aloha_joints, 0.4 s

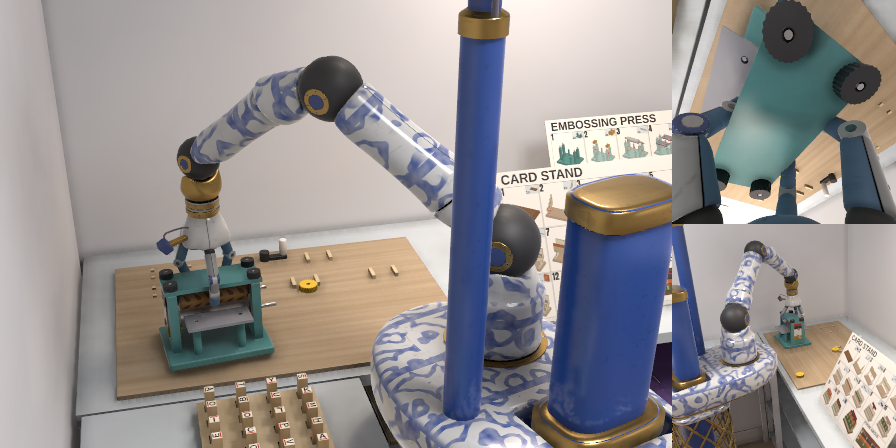R joints -42 46 -14 83 12 52 36, 518 297 126, 2 -1 -100, 98 -19 2, 58, tips 0 -52 147, 19 21 145, -23 21 146. Torso joints 577. Base. Camera -882 791 935, 80 -43 -43, -48 -88 -1
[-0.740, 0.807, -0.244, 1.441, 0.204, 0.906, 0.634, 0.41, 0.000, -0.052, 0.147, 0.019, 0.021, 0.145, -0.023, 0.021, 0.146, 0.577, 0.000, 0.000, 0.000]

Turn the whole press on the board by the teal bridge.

[-0.713, 0.822, -0.232, 1.406, 0.222, 0.960, 0.609, 0.39, 0.000, -0.045, 0.145, 0.034, 0.029, 0.145, -0.039, 0.030, 0.146, 0.576, 0.000, 0.000, -0.001]
